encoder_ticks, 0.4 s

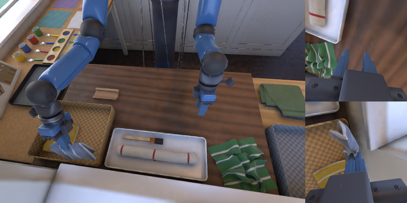R joints 8 44 58 5 -73 -98, 781 -291 996, 49 1 -87, 87 -1 49, 4. L joints -1 14 104 -1 -103 -83, 558 211 953, 25 1 -97, -96 -11 -25, 32. Torso joints 736. Base. Camera 861 80 1540, -47 -12 -87, -13 99 -6
2134,2548,2703,2101,1221,936,4,2038,2204,3227,2039,881,1101,32,736,0,0,2048

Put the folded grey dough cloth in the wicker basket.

2131,2555,2677,2096,1250,937,2,2038,2204,3227,2039,881,1101,32,736,0,0,2048
